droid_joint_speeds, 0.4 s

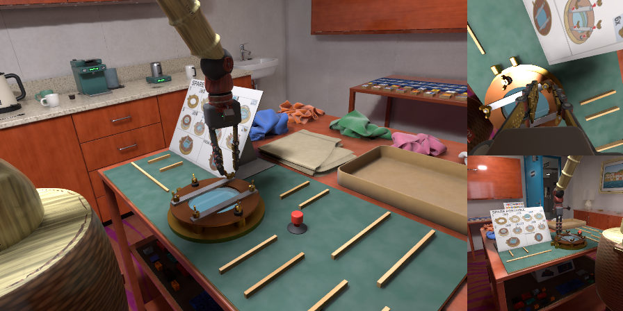R joints -9 17 36 93 -1 34 -60, 568 88 108, 1 -1 -100, 94 -35 1, 32. Torso joints 256. Base. Camera 109 -586 487, 53 75 -40, 79 -61 -8

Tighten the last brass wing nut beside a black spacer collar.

[0.08, -0.30, -0.08, 0.19, 0.01, 0.19, -0.09, 0.54, 0.000, 0.000, 0.000, 0.000]
